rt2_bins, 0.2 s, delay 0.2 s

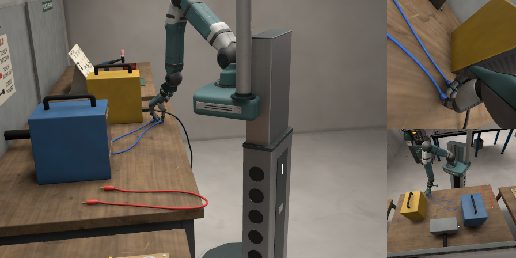R 485 -117 876, -4 -24 -97, 100 6 -5, 10, tips 15 34 124, 21 59 125, 4 59 125. Base. Camera -631 1584 1507, 46 -83 -32, -88 -47 -3

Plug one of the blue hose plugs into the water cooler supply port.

0 127 128 129 134 120 118 226 128 128 128 128 128 128 128 128 128 128 128 128
